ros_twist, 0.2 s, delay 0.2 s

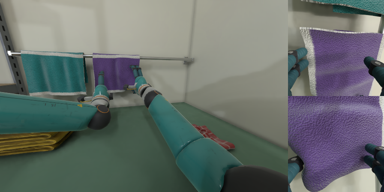R 742 -95 1054, 93 20 30, -29 -6 95, 100, tips 0 -59 145, 12 58 147, -12 58 147. L 712 52 1023, 96 4 29, -29 -1 96, 99, tips 0 59 146, 12 -57 147, -12 -57 147. Base. Head -14 14. Camera 199 -23 1086, 94 -24 -24, -24 -97 0

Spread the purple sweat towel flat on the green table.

right_twist: {linear: {x: 0.000, y: 0.000, z: 0.000}, angular: {x: 0.00, y: 0.00, z: 0.00}}
right_gripper: {position: 0.100}
right_thumb: {thumb_x: 0.000, thumb_y: 0.000, thumb_z: 0.000}
right_index: {index_x: 0.000, index_y: 0.000, index_z: 0.000}
right_middle: {middle_x: 0.000, middle_y: 0.000, middle_z: 0.000}
left_twist: {linear: {x: 0.046, y: 0.000, z: 0.006}, angular: {x: 0.00, y: 0.00, z: 0.00}}
left_gripper: {position: 0.099}
left_thumb: {thumb_x: 0.000, thumb_y: 0.000, thumb_z: 0.000}
left_index: {index_x: 0.000, index_y: 0.000, index_z: 0.000}
left_middle: {middle_x: 0.000, middle_y: 0.000, middle_z: 0.000}
cmd_vel: {linear: {x: 0.000, y: 0.000}, angular: {z: 0.00}}
head: {pan: 0.00, tilt: 0.00}
